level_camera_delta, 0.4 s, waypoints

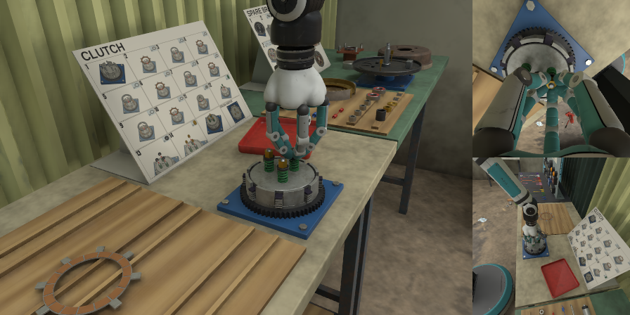R 87 299 605, 0 100 0, 69 -1 -73, 8, tips 0 -15 146, 15 -1 147, 6 9 146, -4 9 145, -11 -3 146. Camera 398, -3 45 89, 100 6 0

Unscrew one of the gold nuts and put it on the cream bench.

R501500502500502500499t500499500i501500500m502500500r498500500l500499500
